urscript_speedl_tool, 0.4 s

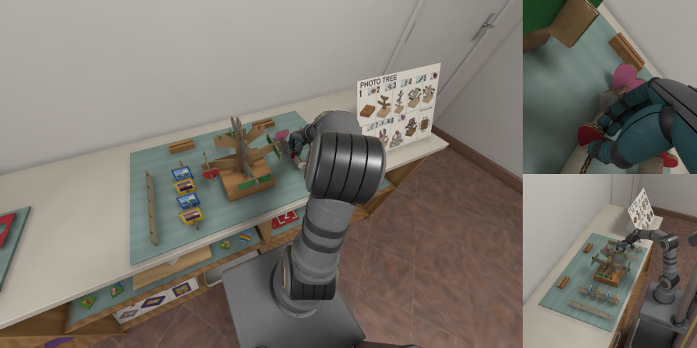R 130 514 532, 0 100 0, -41 0 91, 16, tips 12 25 104, 18 54 105, 3 54 105. Base. Head -23 51. Camera 577, 0 78 63, 100 0 0

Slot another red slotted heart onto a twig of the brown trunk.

speedl(in_tool([0.000, 0.000, 0.000, 0.00, 0.00, 0.00]), a=5)
rq_move(234)
set_thumb([0.000, 0.013, 0.000])
set_index([0.000, -0.010, 0.000])
set_middle([0.000, -0.016, 0.000])
set_base([0.000, 0.000, 0.000])
set_head([0.00, 0.00])
